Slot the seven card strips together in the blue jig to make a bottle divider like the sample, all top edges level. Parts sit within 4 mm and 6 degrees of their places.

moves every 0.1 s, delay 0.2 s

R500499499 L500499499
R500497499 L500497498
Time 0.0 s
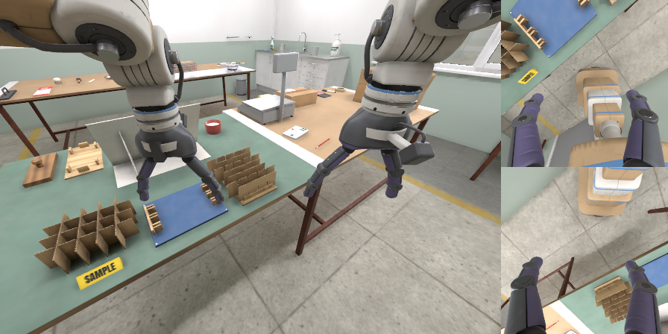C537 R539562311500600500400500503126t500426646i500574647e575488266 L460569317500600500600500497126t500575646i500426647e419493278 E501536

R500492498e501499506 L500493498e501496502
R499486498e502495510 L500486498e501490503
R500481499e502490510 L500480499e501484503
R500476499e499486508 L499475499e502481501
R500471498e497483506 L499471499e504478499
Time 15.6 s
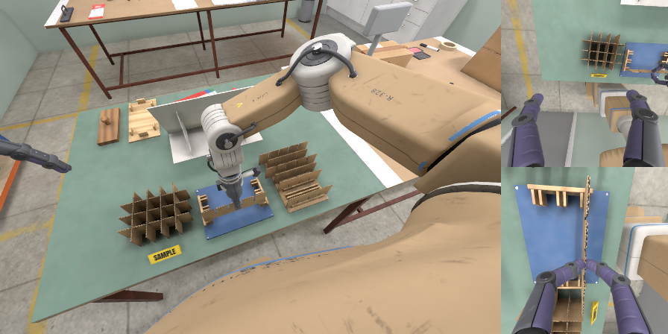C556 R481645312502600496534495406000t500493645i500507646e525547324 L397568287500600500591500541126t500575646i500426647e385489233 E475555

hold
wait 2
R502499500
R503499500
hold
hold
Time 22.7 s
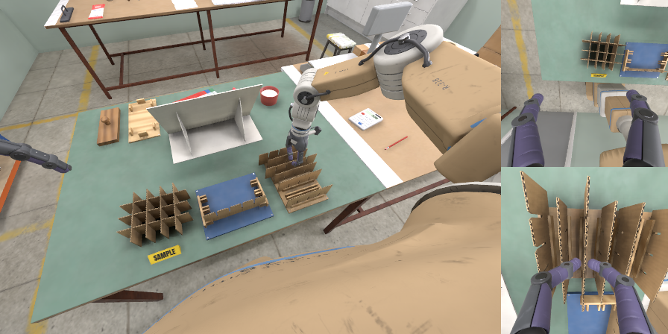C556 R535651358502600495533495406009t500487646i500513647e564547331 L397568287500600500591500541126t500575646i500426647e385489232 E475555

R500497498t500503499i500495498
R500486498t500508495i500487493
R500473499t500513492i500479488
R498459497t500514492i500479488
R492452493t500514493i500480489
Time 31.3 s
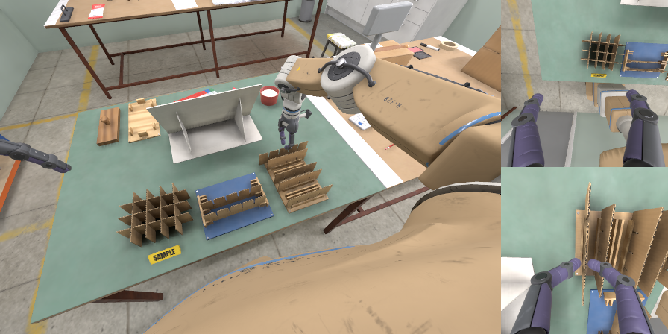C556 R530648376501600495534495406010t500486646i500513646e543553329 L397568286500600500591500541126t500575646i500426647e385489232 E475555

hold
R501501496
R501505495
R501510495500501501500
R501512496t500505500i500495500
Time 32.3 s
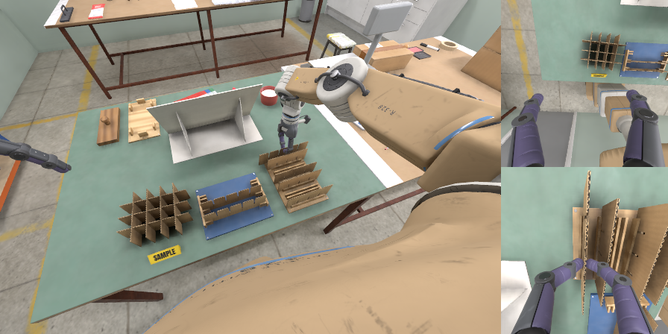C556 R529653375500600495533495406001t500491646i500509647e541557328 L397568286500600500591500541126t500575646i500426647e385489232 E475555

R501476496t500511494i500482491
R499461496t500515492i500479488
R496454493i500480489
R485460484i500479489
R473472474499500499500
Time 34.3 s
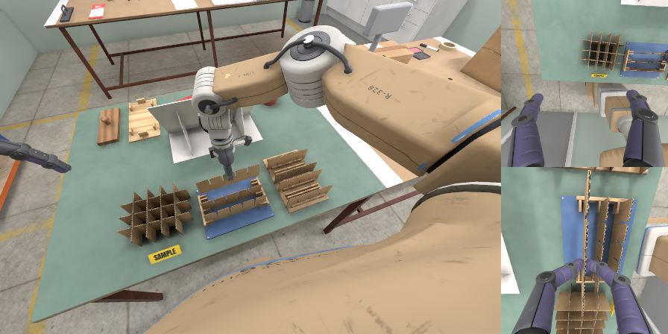C556 R475639334502600494533493406000t500493645i500507646e519544322 L397568287500600500591500541126t500575646i500426647e385489233 E475555

R502504499
hold
R502500499
hold
hold
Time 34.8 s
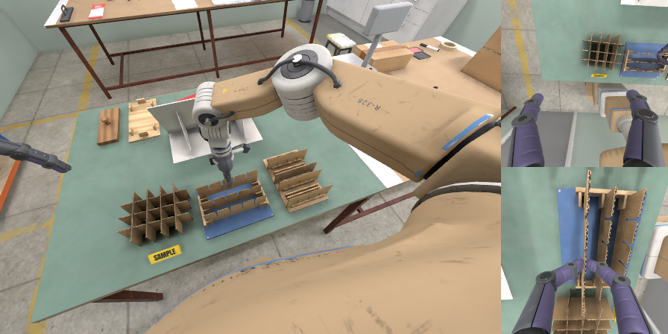C556 R474645333502600494533494406000t500493645i500507646e517548320 L397568287500600500591500541126t500575646i500426647e385489233 E475555

hold
hold
hold
R503499500
R503499501
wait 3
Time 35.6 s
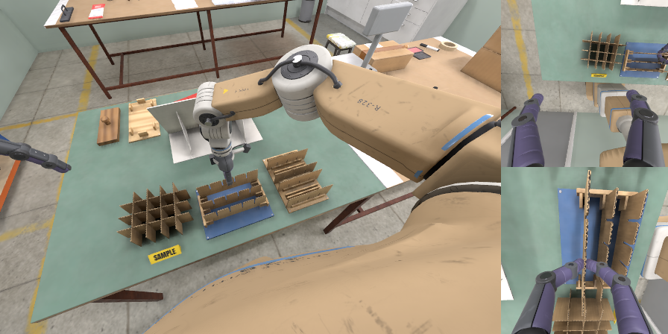C556 R474645334502600494533494406000t500493645i500507646e517549320 L397568287500600500591500541126t500575646i500426647e385489233 E475555

R501499498
R500500498501500501500
R501501499
R502502499
R502505499
R501509499
R501512499
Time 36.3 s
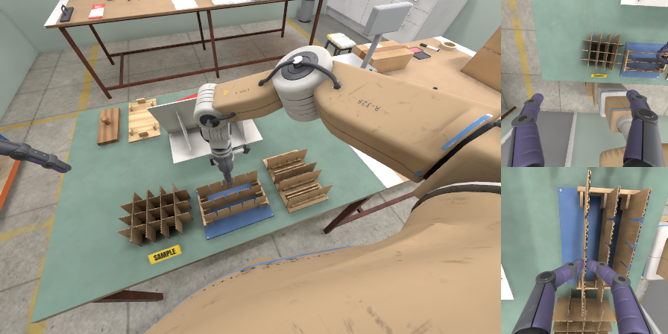C556 R474646334501600495533495406000t500493645i500507646e518549320 L397568287500600500591500541126t500575646i500426647e385489233 E475555

R501514499
R502512499
R502507499501500501500
hold
R502500499
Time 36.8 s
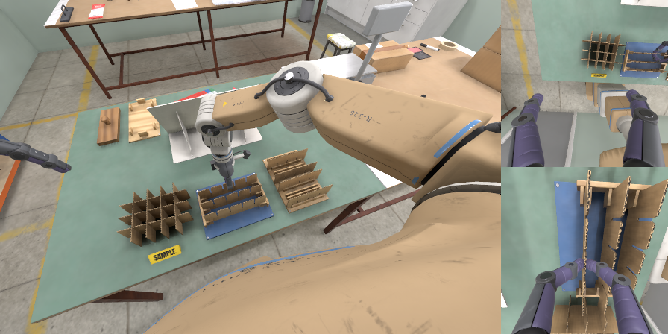C556 R474653334501600495533495406000t500493645i500507646e516554318 L397568287500600500591500541126t500575646i500426647e385489233 E475555

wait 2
Rt500510495i500484492
Rt500504499i500494498
Rt500499500i500501500
Rt500497500i500503500
Rt500495500i500505500
Rt500494500i500506500
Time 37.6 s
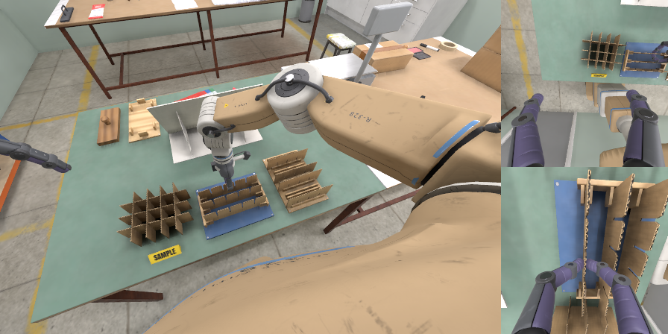C556 R474654334501600495533496406000t500492646i500508646e516555318 L397568287500600500591500541126t500575646i500426647e385489233 E475555

Ri500504500
hold
hold
R502497499
R502494499i500500501
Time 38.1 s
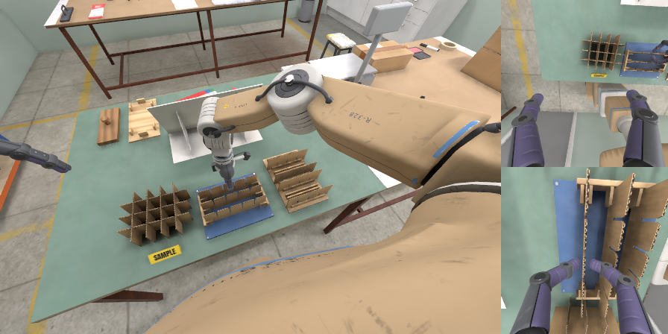C556 R474654334501600495533495406012t500486646i500514646e516555318 L397568287500600500591500541126t500575646i500426647e385489233 E475555

R502484499
R504475499
R518471498t500504499i500493498
R534473496t500499500i500498499
R547483495t500504499i500492497
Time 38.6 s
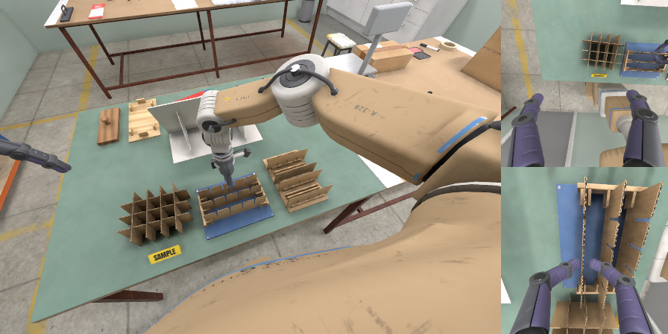C556 R474650334501600496533496406012t500485646i500514647e518551320 L397568287500600500591500541126t500575646i500426647e385489233 E475555

R555493495t500499501i500502501
R557499495
R557500495
R557499494499500499500
R557499494
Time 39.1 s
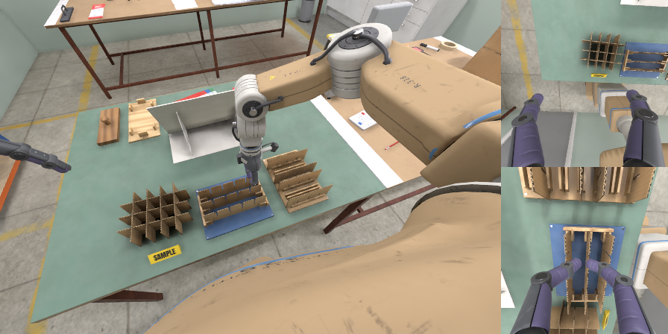C556 R497641332500600496533496406007t500487646i500511646e544545331 L397568287500600500591500541126t500575646i500426647e385489232 E475555

R558499494
R556499494
R556499494
R555499495
R553501495
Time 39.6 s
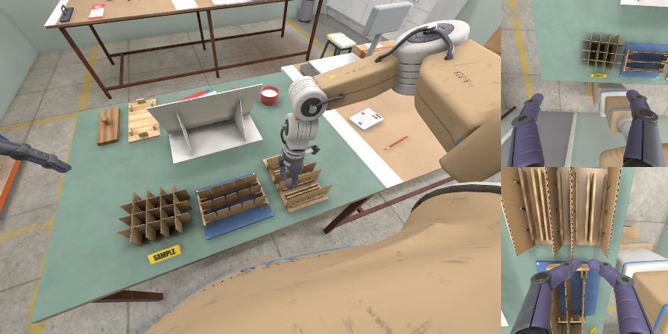C556 R524641329500600496533496406009t500486646i500512647e573544330 L397568287500600500591500541126t500575646i500426647e385489233 E475555

R547504495
R533509496
R516513497
R505511498
R500506499
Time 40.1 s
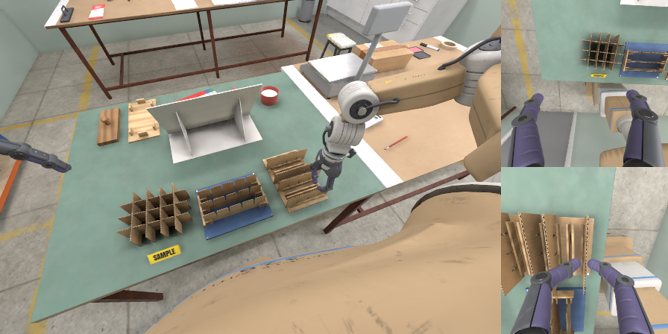C556 R552644327500600495533495406009t500486646i500512647e595544321 L397568287500600500591500541126t500575646i500426647e384489233 E475555

hold
hold
hold
R500499499
hold
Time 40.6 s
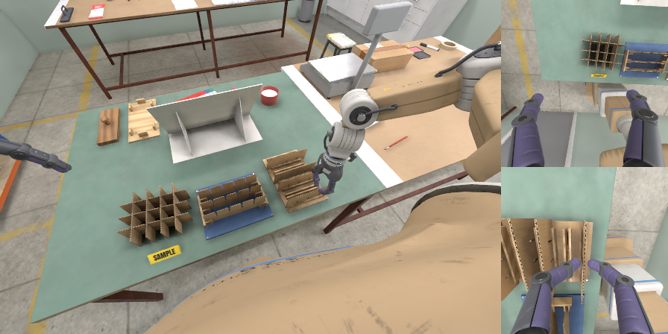C556 R553647326501600495533495406009t500486646i500512647e595546320 L397568287500600500591500541126t500575646i500426647e385489233 E475555

R499502499
R499506498
R499510498
R500512499t500505500i500495500
R500509499
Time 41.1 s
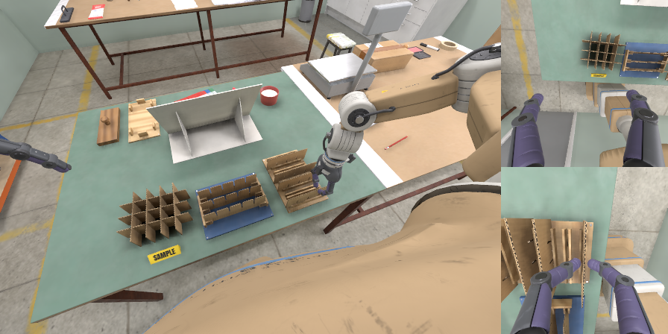C556 R553650326501600495533495406009t500486646i500512647e595547320 L397568287500600500591500541126t500575646i500426647e385489233 E475555

R500504499t500505500i500495500
R500500499t500505500i500495500
R500497498t500503498i500494497
R500487498t500508496i500486493
R499475499t500513493i500479488e503486500
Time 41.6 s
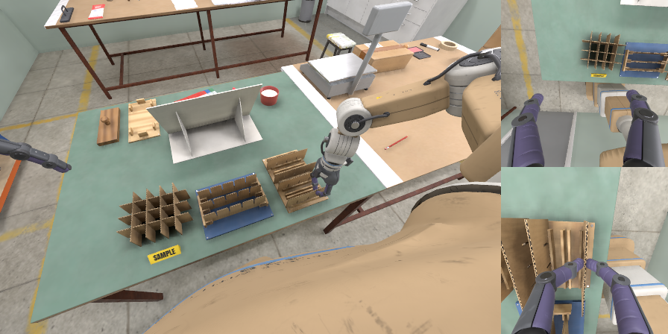C556 R553653326501600495533495406000t500492646i500508647e593549321 L397568287500600500591500541126t500575646i500426647e385489233 E475555

R498461499t500514493i500479489e505479499
R494452498500501499500t500514493i500479489e503477500
R481457495500509499500e490482507
R466470493500518500500e476487515
R454483492500524500500t500514493e462492521
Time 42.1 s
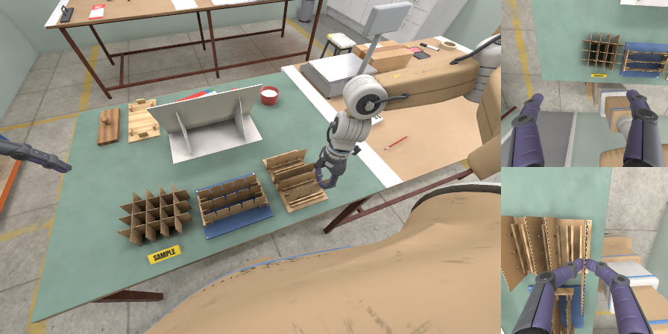C556 R552639326501600496533496406000t500493645i500506646e596541320 L397568287500600500591500541126t500575646i500426647e384489233 E475555

R449493490499526500500
R447498489499527500500
R447499489500527500500
R446499489500527501500
R445498489500528501500
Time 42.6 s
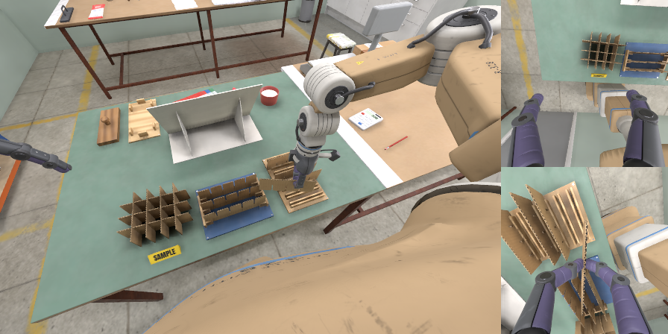C556 R527631322499600496487496401000t500493645i500506646e578538329 L397568287500600500591500541126t500575646i500426647e385489233 E475555

R446498489500528501500e446499503
R446498489500528501500e445494499
R447498490500528501500e449497494
R447499490500528501500
R447500490501528501500
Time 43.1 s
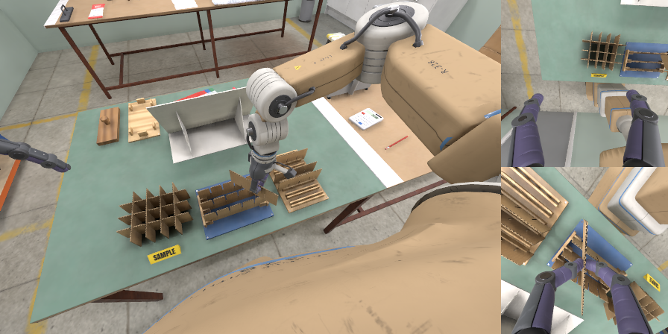C556 R501630318497600497446496416000t500493645i500506646e550538332 L397568287500600500591500541126t500575646i500426647e385489233 E475555

R449499490501527501500
R454499490500526501500e456500482
R459501491500524501500e462498480
R471503495501516501500
R484505497501507501500
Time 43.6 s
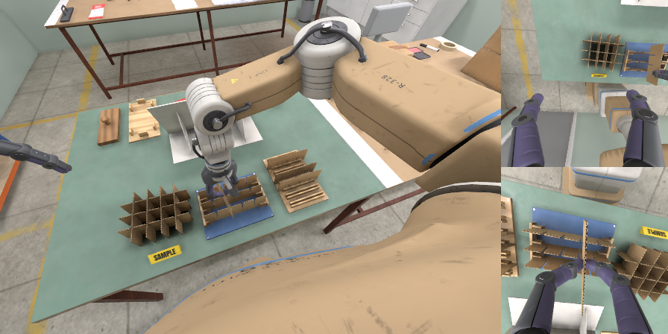C556 R471631313496600499410496457000t500493645i500506646e524540324 L397568287500600500591500541126t500575646i500426647e385489233 E475555

R495505498
R499503499
hold
R501500499500500501500
hold
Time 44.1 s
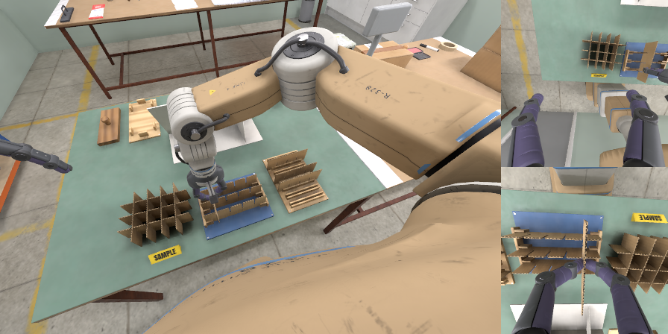C556 R464634312495600500406495466000t500493645i500506646e516542319 L397569287500600500591500541126t500575646i500426647e385489233 E475555

R502499500
hold
hold
hold
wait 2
R502500498501500500500
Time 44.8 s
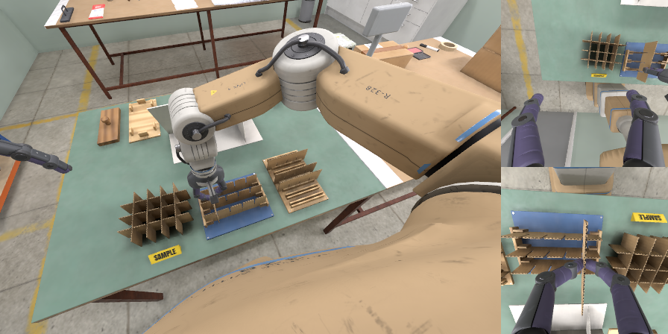C556 R464634312495600500406495467000t500493645i500506646e516543320 L397569287500600500591500541126t500575646i500426647e385489233 E475555

R502503497502500500500
R502508497
R502512498
R502517499
R502521499
R502524499
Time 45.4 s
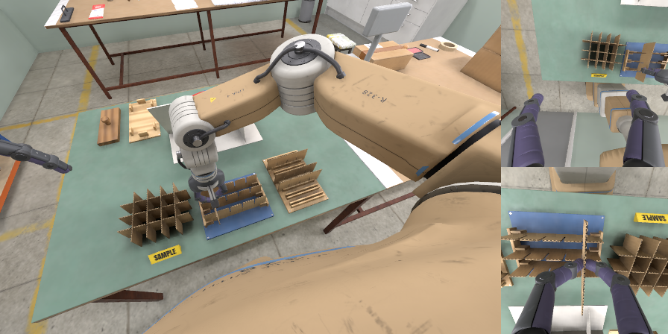C556 R464638312495600501406496466000t500493645i500506646e515545319 L397569287500600500591500541126t500575646i500426647e385489233 E475555

R501524500
R501521500
R502518499
R502511499
R501505499
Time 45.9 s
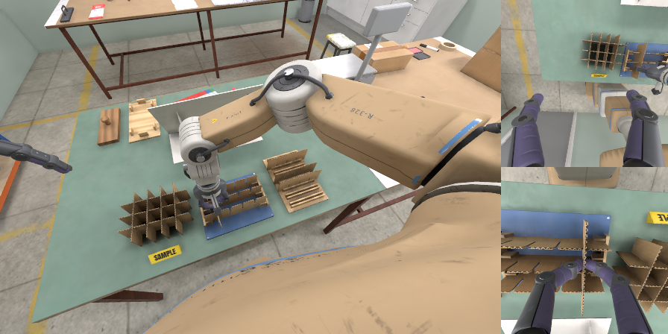C556 R464650312495600501406496466000t500493645i500506646e514553317 L397569287500600500591500541126t500575646i500426647e385489233 E475555

R501501499
hold
hold
hold
hold
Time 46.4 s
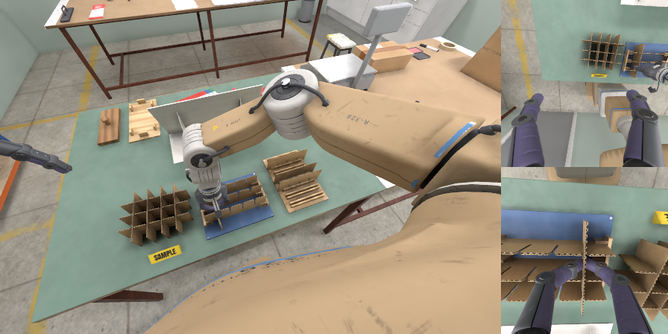C556 R464654312495600501406496466000t500493645i500506646e514556316 L397569287500600500591500541126t500575646i500426647e385489233 E475555

hold
Rt500507497i500489495
Rt500501500i500499500
Rt500498500i500502500
Rt500496500i500504500
Rt500494500i500506500
Rt500494500i500506500
Rt500497500i500504500
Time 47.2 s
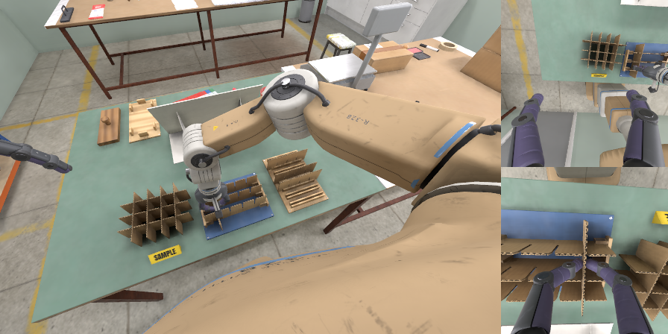C556 R464654312495600501406496466004t500489646i500510646e514556316 L397569287500600500591500541126t500575646i500426647e385489233 E475555

hold
hold
R502497499
R502491499
R501480500
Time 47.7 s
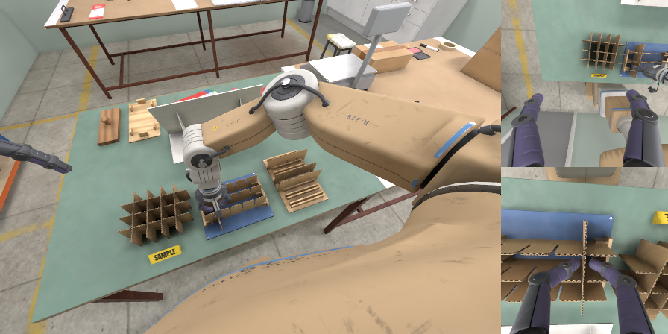C556 R464654312495600501406495466013t500485646i500515646e514556316 L397569287500600500591500541126t500575646i500426647e385489233 E475555

R508472503500496500500t500502499i500497499e509479511
R522471507500489500500t500506498i500490497e519475518
R536478513500482500500t500502500i500496499
R546488517499476499500t500506498i500490496
R553497519499472499500t500498502i500504502
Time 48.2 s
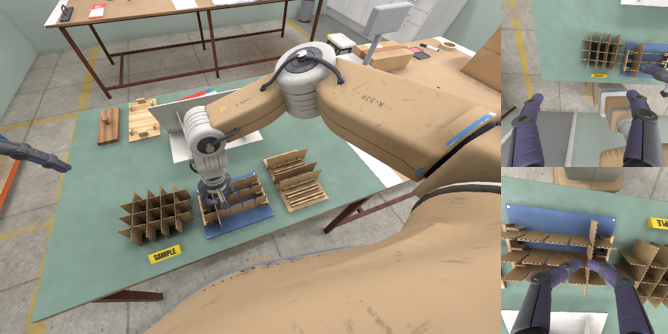C556 R470643314494600501410495457004t500489644i500509645e518548321 L397568287500600500591500541126t500575646i500426647e386489233 E475555

R553499520499471499500
R554499520500471499500
R553499520500472499500t500498500i500503501e541487510
R552499520500472499500
R551498519499472499500e543495504
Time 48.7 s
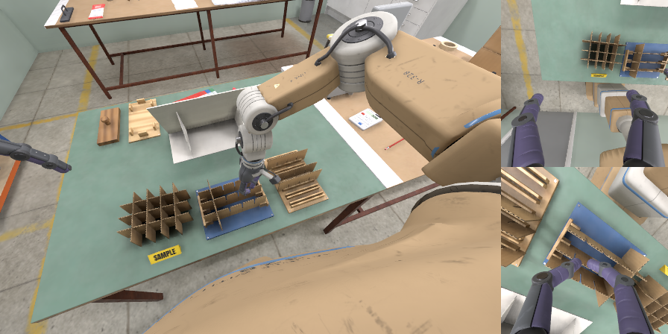C556 R494642323495600499438496422008t500487646i500512646e542541330 L397569287500600500591500541126t500575646i500426647e385489233 E475555

R552499519500472499500e544499501
R551499519500472499500e543502498
R551499520500472499500e541502495
R552499520500472499500e541505493
R549499519500472499500e535504491
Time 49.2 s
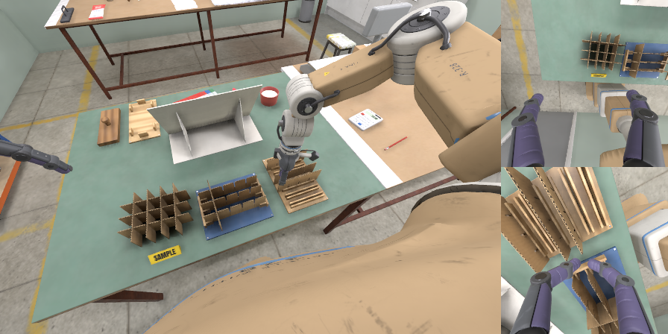C556 R524642334498600496489496401010t500486646i500513647e565538331 L397569287500600500591500541126t500575646i500426647e384489233 E475555

R546503516500473499500e529506491
R534507512501479499500e518508494
R519512506501489499500
R507511502
R502507500
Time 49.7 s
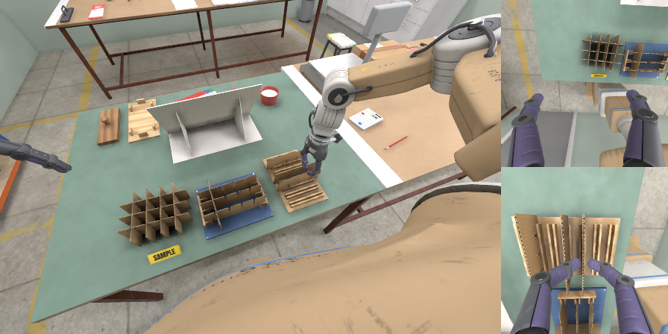C556 R545643342500600495531495405010t500486646i500513647e583541326 L397568287500600500591500541126t500575646i500426647e384489233 E475555

R500502499
R500501498
hold
hold
hold
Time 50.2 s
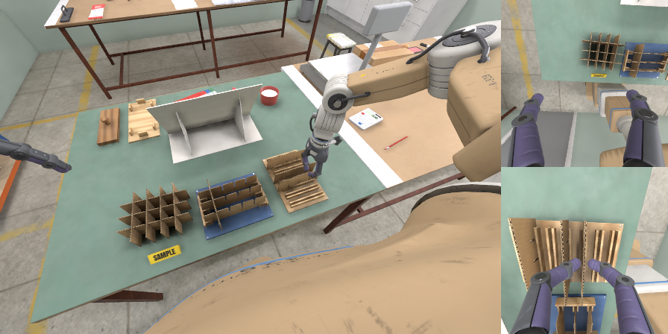C556 R547648343501600496533496406010t500486646i500513647e584543326 L397568287500600500591500541126t500575646i500426647e385489233 E475555

hold
R499498499
R498498499
R497498499
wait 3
R500502498
R500506498
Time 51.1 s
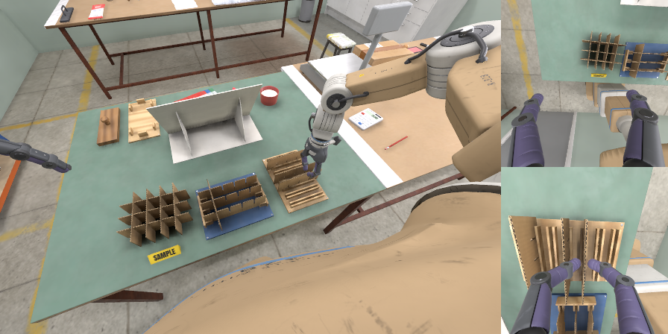C556 R546647343501600496533496406010t500486646i500513647e583543326 L397568287500600500591500541126t500575646i500426647e385489233 E475555

R500510499
R500512499t500505500i500495500
R500509498
R500504499t500505500i500495500
Rt500505500i500495500
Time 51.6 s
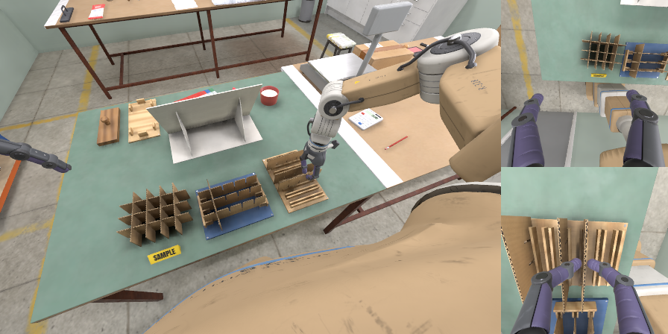C556 R547652343501600496533495406008t500487646i500512647e582546327 L397568287500600500591500541126t500575646i500426647e385489233 E475555

R500497499t500501499i500498499
R500487499t500505497i500490495
R500474498t500511494i500482490
R498460498t500514493i500479488
R495452497500502500500i500480489
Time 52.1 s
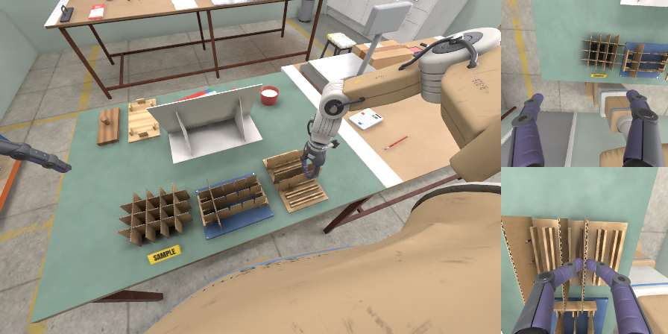C556 R547651343501600496533496406000t500492646i500508647e582545327 L397568287500600500591500541126t500575646i500426647e385489233 E475555

R484459492499510500500
R471470487499519500500e485486506
R459483483499526500500e472493510
R452493480499530500500
R450498479499532500500
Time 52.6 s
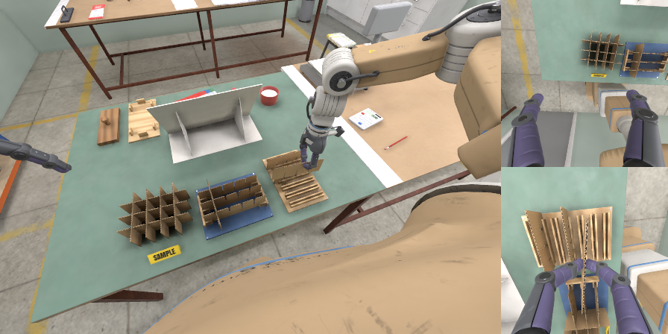C556 R538631340499600496515496401000t500493645i500507646e584536326 L397568287500600500591500541126t500575646i500426647e384489233 E475555

R449498479500532500500
R449499478500532500500
R449499478500532501500
R448499478500533501500e453506500
R450498479500533501500e453504497
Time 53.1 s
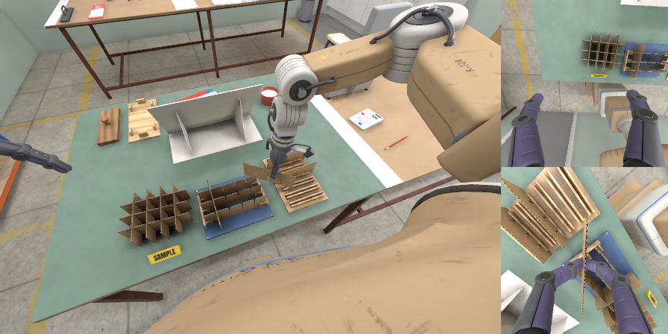C556 R511631330498600497459496409000t500493645i500507646e564538332 L397569287500600500591500541126t500575646i500426647e385489233 E475555

R449498479500533501500e452501493
R451499479500532501500e450499490
R456500481500530501500
R464501484500526501500
R474503489500518501500
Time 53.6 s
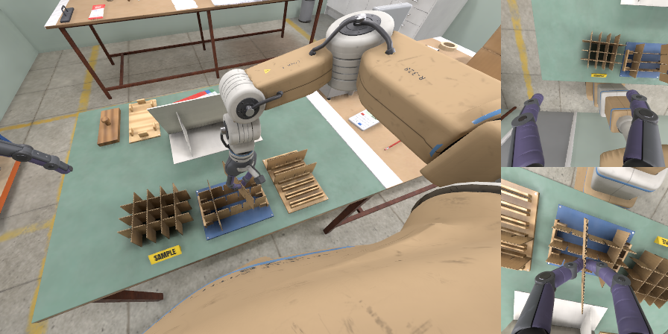C556 R485632320496600499416496446000t500493645i500507646e538540330 L397569287500600500591500541126t500575646i500426647e385489233 E475555

R485505493500509501500
R494504497
R499503498
R501502499
hold
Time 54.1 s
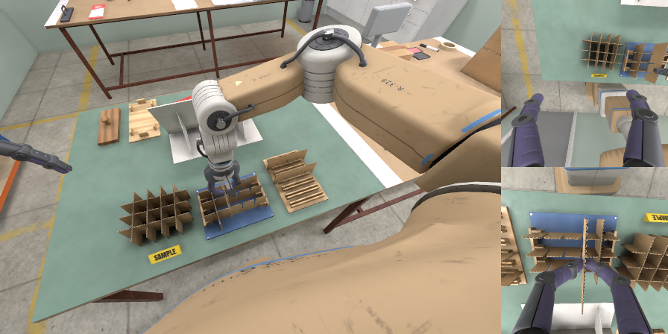C556 R474634316495600500406495467000t500493645i500507646e526543325 L397569287500600500591500541126t500575646i500426647e385489233 E475555

hold
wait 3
R503499500
hold
R503499500
hold
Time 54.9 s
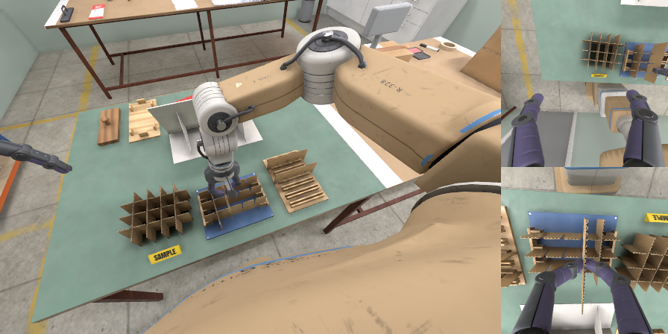C556 R474634316494600500406495467000t500493645i500507646e526544325 L397569287500600500591500541126t500575646i500426647e385489233 E475555

hold
R501501499502500500500
R501503498503500500500
R501507498
R501512499501500500500
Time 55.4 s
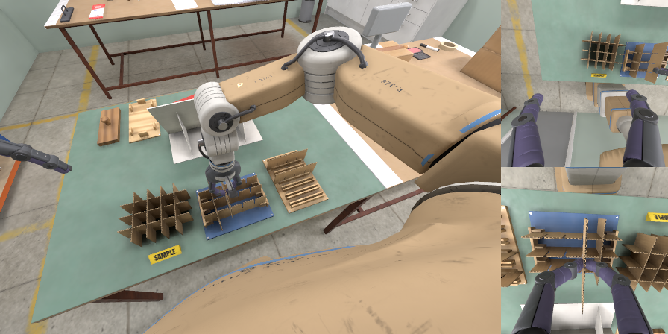C556 R475635316495600501406495467000t500493645i500507646e526544325 L397569287500600500591500541126t500575646i500426647e385489233 E475555

R502518500
R502522500
R501524499
R501524499
R501521499
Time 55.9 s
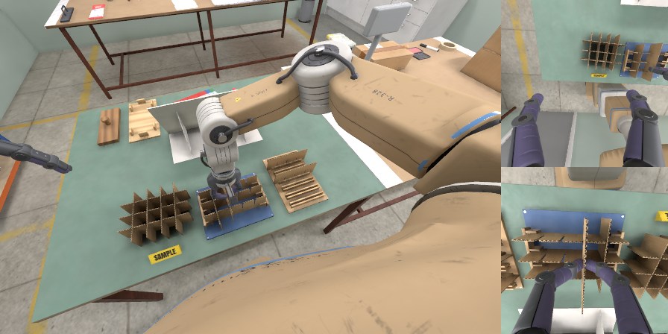C556 R475643316495600503406496467000t500493645i500507646e525549324 L397569287500600500591500541126t500575646i500426647e385489233 E475555

R501517499
R502511500
R501506499
hold
hold
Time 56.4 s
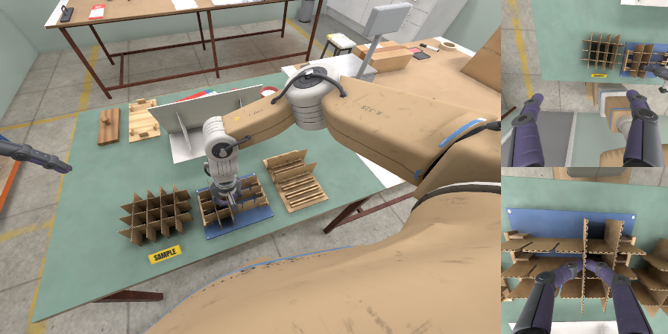C556 R475654316495600502406496467000t500493645i500507646e524557322 L397569287500600500591500541126t500575646i500426647e385489233 E475555

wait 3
Rt500507497i500490496
Rt500501500i500499500
Rt500498500i500502500
Rt500496500i500504500
Rt500496500
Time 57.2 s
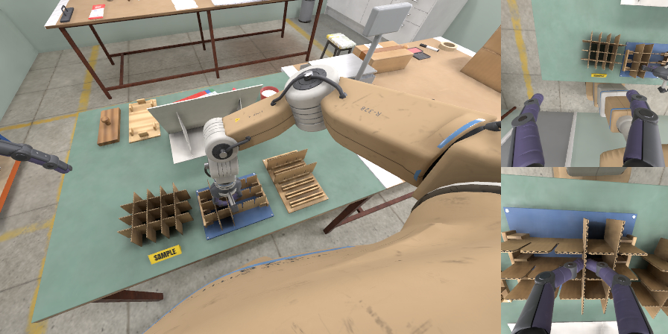C556 R475654316495600503406496467000t500492645i500508646e524557322 L397569287500600500591500541126t500575646i500426647e385489233 E475555

Rt500497500i500503500
Rt500498500i500503500
Rt500498500i500503500
hold
R501497500t500498501
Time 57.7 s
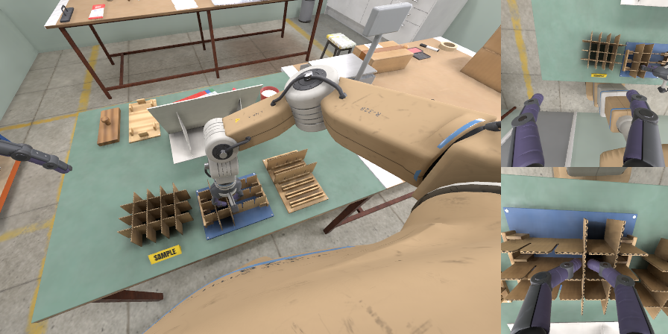C556 R475654316495600503406496467009t500487645i500512646e524557322 L397569287500600500591500541126t500575646i500426647e385489233 E475555

R501490500
R502479499
R508472503500496500500t500502499i500497499e508479509
R520472509500488500500t500508497i500490496e519474514
R533478516500479499500t500504499i500497499e531478516
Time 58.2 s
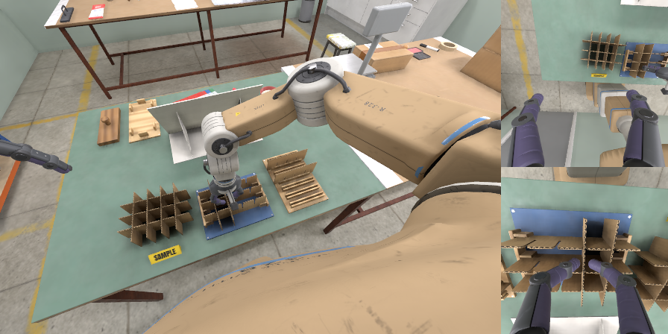C556 R475649316494600503406496466012t500485646i500514646e525554323 L397569287500600500591500541126t500575646i500426647e385489233 E475555

R544489522499472499500t500507498i500491497e541484516
R550497526499469499500t500496502i500505503
R551499526499468499500
R551498526500467498500
R550499525500467498500
